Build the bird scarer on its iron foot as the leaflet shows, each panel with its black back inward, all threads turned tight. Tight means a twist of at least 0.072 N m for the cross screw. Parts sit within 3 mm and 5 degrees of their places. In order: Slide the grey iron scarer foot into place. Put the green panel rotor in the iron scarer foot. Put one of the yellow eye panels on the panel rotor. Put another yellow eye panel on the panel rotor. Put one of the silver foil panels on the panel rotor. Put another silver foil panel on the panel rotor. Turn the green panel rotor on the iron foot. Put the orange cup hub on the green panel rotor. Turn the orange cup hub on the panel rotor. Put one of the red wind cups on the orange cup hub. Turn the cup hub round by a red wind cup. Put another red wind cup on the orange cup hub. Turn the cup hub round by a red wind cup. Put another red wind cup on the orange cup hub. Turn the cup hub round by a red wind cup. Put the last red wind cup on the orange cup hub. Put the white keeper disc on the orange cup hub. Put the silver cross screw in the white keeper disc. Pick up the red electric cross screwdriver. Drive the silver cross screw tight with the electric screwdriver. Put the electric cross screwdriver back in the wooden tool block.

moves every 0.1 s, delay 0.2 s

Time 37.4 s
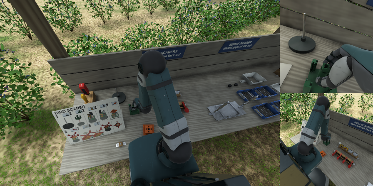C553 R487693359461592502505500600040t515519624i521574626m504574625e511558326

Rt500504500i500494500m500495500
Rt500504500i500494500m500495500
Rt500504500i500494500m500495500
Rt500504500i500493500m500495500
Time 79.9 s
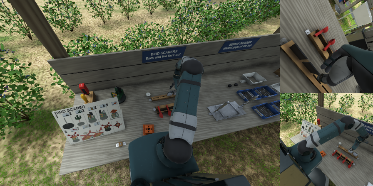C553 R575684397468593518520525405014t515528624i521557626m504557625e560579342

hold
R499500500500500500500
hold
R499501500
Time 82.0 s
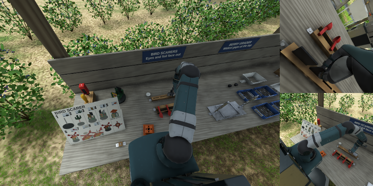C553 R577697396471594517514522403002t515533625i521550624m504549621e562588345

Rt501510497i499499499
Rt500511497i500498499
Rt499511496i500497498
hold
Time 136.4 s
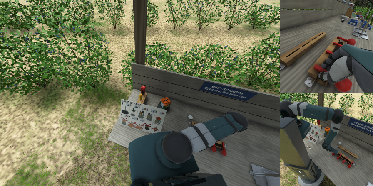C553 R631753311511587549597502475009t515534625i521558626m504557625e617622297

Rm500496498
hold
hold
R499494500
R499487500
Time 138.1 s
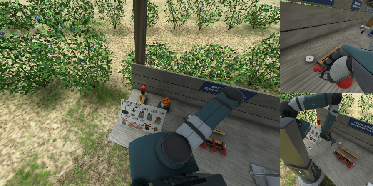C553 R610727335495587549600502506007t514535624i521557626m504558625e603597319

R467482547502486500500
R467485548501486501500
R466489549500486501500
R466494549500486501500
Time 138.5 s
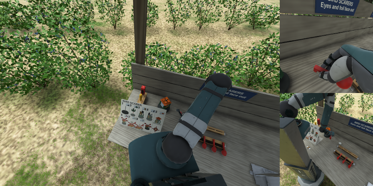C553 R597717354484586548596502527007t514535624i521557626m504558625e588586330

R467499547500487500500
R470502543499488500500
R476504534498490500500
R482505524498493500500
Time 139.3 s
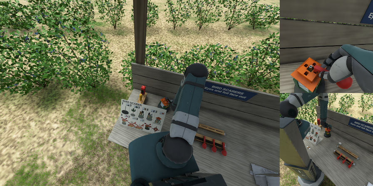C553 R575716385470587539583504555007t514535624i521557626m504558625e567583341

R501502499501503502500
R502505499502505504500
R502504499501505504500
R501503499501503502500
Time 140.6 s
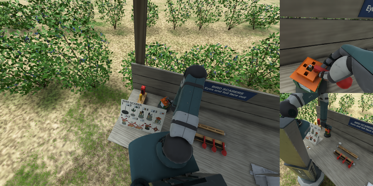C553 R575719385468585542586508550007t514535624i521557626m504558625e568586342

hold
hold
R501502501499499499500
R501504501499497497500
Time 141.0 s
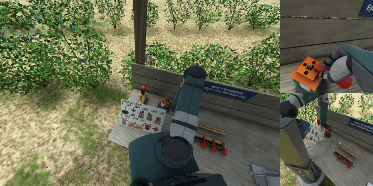C553 R575720385468585542586508550007t514535624i521557626m504558625e568587343

R501504501499497497500
R500503501500498498500
R500502500500499499500
R500501500500499499500
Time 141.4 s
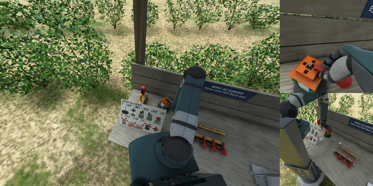C553 R576721385469586541585506553007t514535624i521557626m504558625e568588343

hold
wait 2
Rt501507498i500495498m500498499
Rt499500500i500499500m500499500
Rt500498500i500502500m500502500
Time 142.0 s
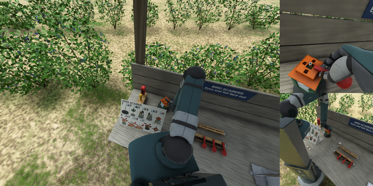C553 R576722385470586540584504554007t514535624i521557626m504558625e568589343

Rt500496500i500504500m500504500
Rt501491500i500512500m500511500
Ri500510499m500508500
Rt501495500i500506500
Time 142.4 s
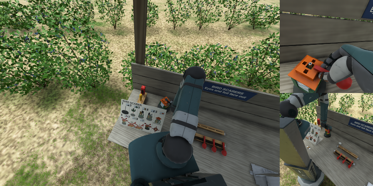C553 R576722385470586540584505554011t514533625i521559626m504559625e568589343

Ri500501500
hold
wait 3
R501500500498498498500
R501499500497495496500
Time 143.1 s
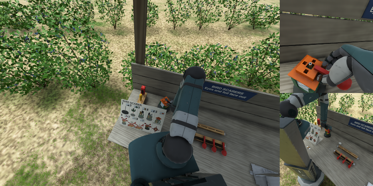C553 R576722385470586540584505554028t515525625i521569626m504568625e568589343

R501499500495492494500
R501499499494490492500
R502498500492487490500
R502499500490484488500
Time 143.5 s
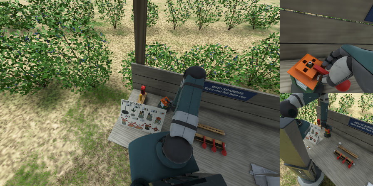C553 R576722385472590534581503559028t515525625i521569626m504568625e568588343

R502499500489480487500
R502499501489478486500
R504499504490479486500
R507499508492481487500
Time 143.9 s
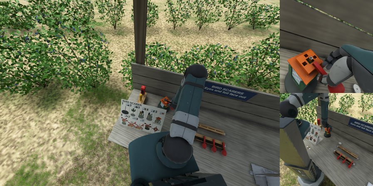C553 R577722384480596519568500573028t515525625i521569626m504568625e567584342

R509499513495486490500
R510500517497491494500
R509500519498495497500
R507500521
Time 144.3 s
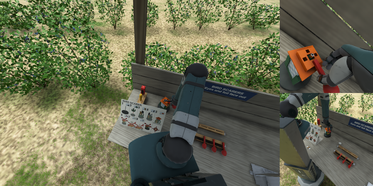C553 R581722387497600502542500591028t515525625i521569626m504568625e567583341

R502500522500497499500
R499501521500495497500
R496500517499489494500
R494500513498484490500
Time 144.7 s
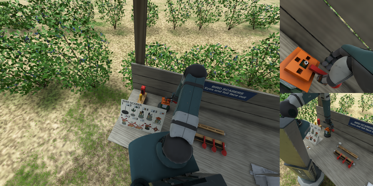C553 R584722395500600499536500593028t515525625i521569626m504568625e567585342

R493500510497480487500
R493501509498480486500
R492501507499482487500
R493501505500484489500
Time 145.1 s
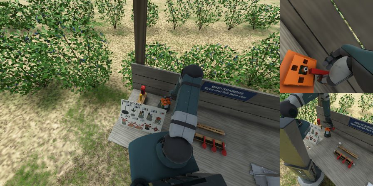C553 R582722401514599498515500599028t515525625i521569626m504568625e564587344

R494500504500488491500
R496500503501491494500
R497500502501495496500
R498500501500497498500
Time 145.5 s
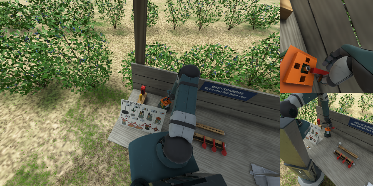C553 R580722404530595502492500600028t515525625i521569626m504568625e561588345

hold
hold
hold
hold
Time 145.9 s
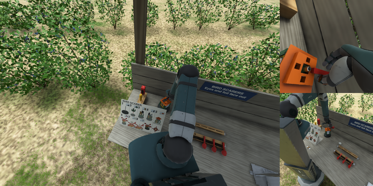C553 R580722404534594504486500599028t515525625i521569626m504568625e561588346

R501497498t500501500i500499500m500499500
R503493496500501500500
R502485496
R500479496501501501500
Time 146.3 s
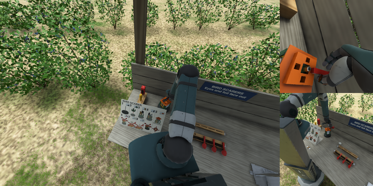C553 R580722404534594504487500599028t515525625i521568626m504568625e561588345

R500478487503505503500
R502482475505510506500
R511485462507516509500
R521489453508521510500
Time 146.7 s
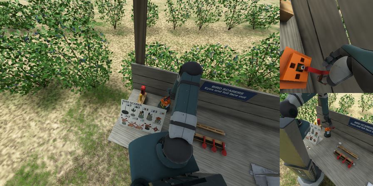C553 R580714401533594505490498600027t515526625i521568626m504567625e561580342

R530495448508524511500
R536500447508526510500
R540505448507526510500
R543510449506527509500
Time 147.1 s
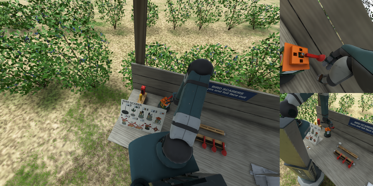C553 R587709383521597508520487597027t515526625i521568626m504567625e568574337

R544513450506527508500
R544515451507527508500
R544518451507527508500
R544520451507527507500
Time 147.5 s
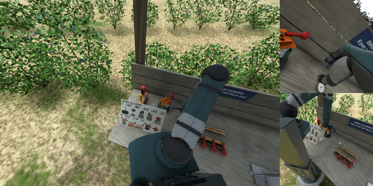C553 R603713362511599513557483580027t515526625i521568626m504567625e583577329

R544522452507527507500
R543524452508527507500
R542526452508527507500
R541527452509527507500
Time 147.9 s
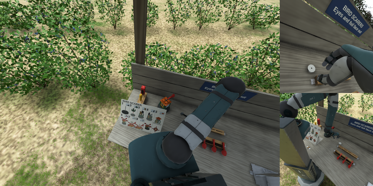C553 R620721343506598520586485549027t515526625i521568626m504567625e599586319

R539528452509527506500
R538530452509527506500
R534530454509525506500
R529529458509523505500
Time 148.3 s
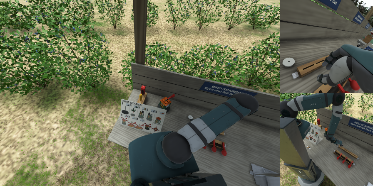C553 R636732324506595531599490510027t515526625i521568626m504567625e612598305

R522524466507518504500
R515518475505513503500
R508510486503507501500
hold
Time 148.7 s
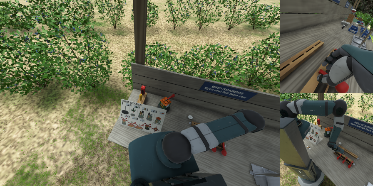C553 R648743308510591541597499477027t515526625i521568626m504567625e619609292

hold
hold
R500509499
R500518499
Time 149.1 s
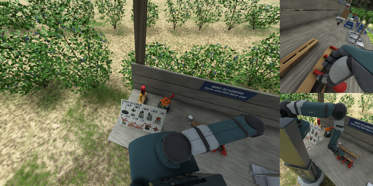C553 R650746305512590543596501471027t515526625i521568626m504567625e620612289

R500518500
R500512500
hold
hold
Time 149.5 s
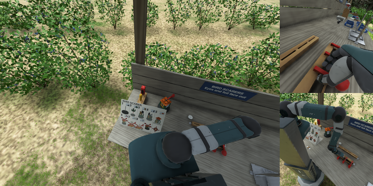C553 R650751305512590542596501471027t515526625i521568626m504567625e620617289

R500500500
hold
Rt500506500i500494500m500496500
hold
Rt500506500i500494500m500495501
Rt500505500i500494500m500495501
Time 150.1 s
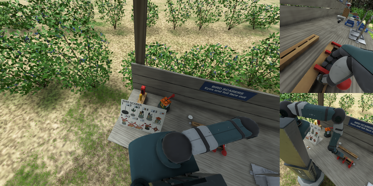C553 R650752305512590542596501471024t515527625i521566626m504566625e620618289

Rt500505500i500494500m500495500
Rt500505499i500493499m500493499
Rt500500499i500498499m500494499
Rt500503499i500497499m500499499
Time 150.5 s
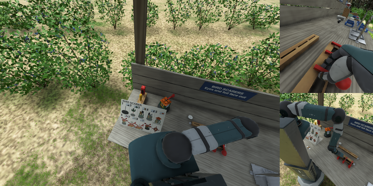C553 R650752305512590542596501471011t515534625i521559626m504560626e620618289

Rt500509498i500494498m501500499
Rt501514496i499491497m501499499
Rt501516495i499489496m500496498
Rt501514495m500495498
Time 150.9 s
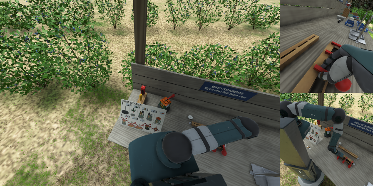C553 R650752305512590542596501471009t515534625i521558626m504558625e620618289

hold
hold
R499493500
R499487500
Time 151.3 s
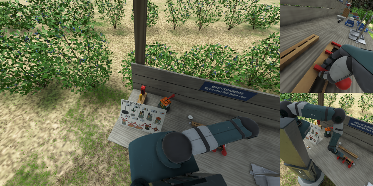C553 R650752305512590542596501471007t515535624i521557626m504558625e620618289

R498484502
R495484506500499500500
R488481514500496500500
R480479523500493500500
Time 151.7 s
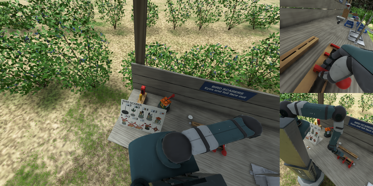C553 R650748305512590543596501471007t515535624i521557626m504558625e620614289

R472475532500491500500
R467473538501489500500
R465472541501488500500
R464473542501487501500
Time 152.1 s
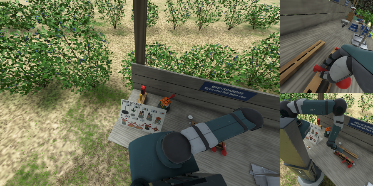C553 R642739313508590543598501480007t515535624i521557626m504558625e617606296

R463474542501487501500
R463476543501486500500
R462477544501486500500
R462479544501486501500
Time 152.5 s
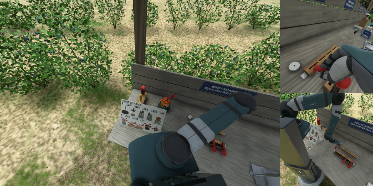C553 R627728330500589545600502498007t515535624i521557626m504558625e609594310

R461481545501486501500
R460483545501485500500
R460486546500485500500
R459490546500485501500
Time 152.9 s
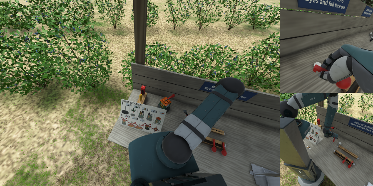C553 R611719348490589545598502519007t515535624i521557626m504558625e596585322

R459493546500485501500
R459496546500485500500
R460500544499486500500
R463504541499487500500
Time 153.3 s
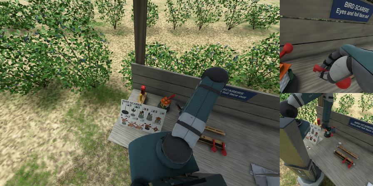C553 R594714366480589541592502540007t515535624i521557626m504558625e581580332

R470506532499490500500
R479506523499493500500
R489504512t502514496
R496501504
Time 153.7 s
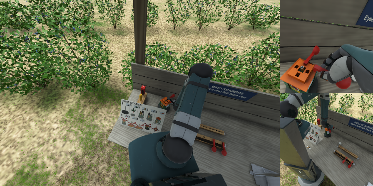C553 R581715381473589536583503555007t515535624i521557626m504558625e569581339

hold
R499500500500500500500
hold
R500500500
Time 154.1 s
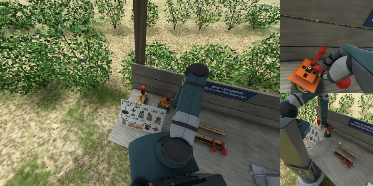C553 R577716386471590534581503559007t515535624i521557626m504558625e567582341

R501501500500499499500
R501503500500498498500
R500504500499498498500
hold
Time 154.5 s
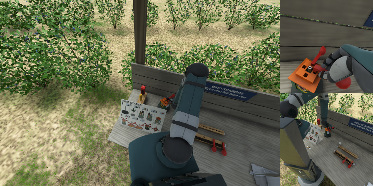C553 R577716386472590534580503559007t515535624i521557626m504558625e567582341

hold
hold
R500503499
R501505499
R501506500
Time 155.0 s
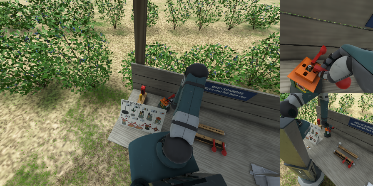C553 R577718386472590532579502561007t515535624i521557626m504558625e567583341

R500505500501500500500
hold
hold
hold
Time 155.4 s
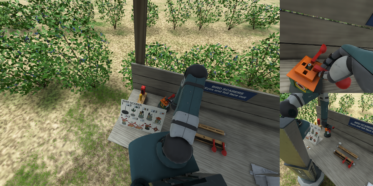C553 R577720386473590533579502561007t515535624i521557626m504558625e568585342

R501503501499499499500t503514496
R501505502499498498500
R501505501499498498500
hold
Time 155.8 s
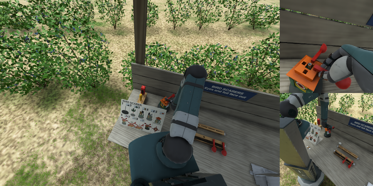C553 R577721386473591532579502562007t516535625i521557626m504558625e568586342

R500501500
hold
hold
hold
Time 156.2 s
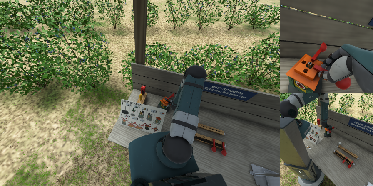C553 R577722386474591531578501563007t516535625i521557626m504558625e568587343

hold
hold
Rt502511497i499492498m500496499
Rt501504499i500497499m500499499
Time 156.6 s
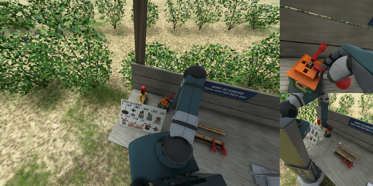C553 R577722386474591531578501563007t516535625i521557626m504558625e568587343

Rt500499500i500501500m500501500
Rt500497500i500503500m500503500
Rt500495500i500505500m500505500
Rt500490499i500511499m500510499
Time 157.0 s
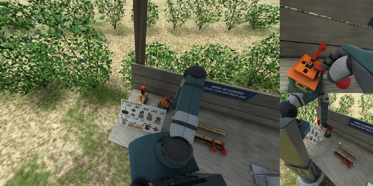C553 R577722386474591531578501563010t516534625i522559626m504559626e568587343

Rt500493499i500508499m500508499
Rm500505500
hold
hold
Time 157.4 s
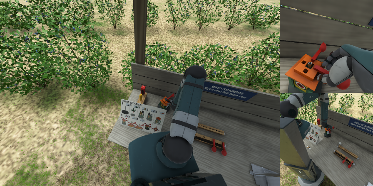C553 R577722386474591531578501563028t516525624i521568625m504568625e568587343

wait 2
R500500500499497498500
R501500500497494496500
R501499500495491494500
R501499500494489492500
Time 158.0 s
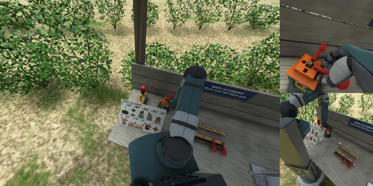C553 R577722386475592530576500565029t516525624i521568625m504569625e568587343

R501499500493486490500
R501499500491483489500
R502499500491482488500
R502500501491481488500
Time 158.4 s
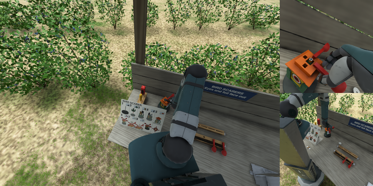C553 R578722385483597517563498577029t516525624i521568625m504569625e567585342

R505500504492484489500
R508500509494487492500
R509500515497493495500
R509500520
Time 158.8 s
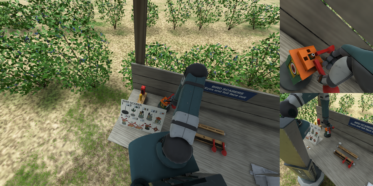C553 R580722386497600502542500591029t516525624i521568625m504569625e567583342

R506500522500499500500
R502500522500498499500
R499500520499493496500
R496500517498487492500
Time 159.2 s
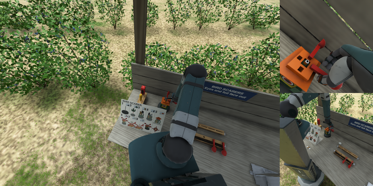C553 R583722394500600500537500593029t515525624i521568625m504569625e567585342

R493501513498482489500
R492501510498479486500
R492501509498478485500
R492500508499480486500
